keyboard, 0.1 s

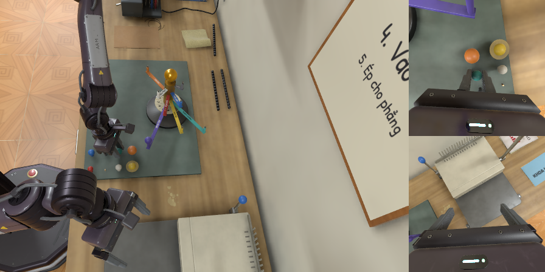R -46 703 140, 45 88 -16, -32 0 -95, 110. L -143 950 471, 25 97 -4, -18 1 -98, 23. Base. Camera 984, 14 85 50, 99 -16 0

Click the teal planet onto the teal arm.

L> x23
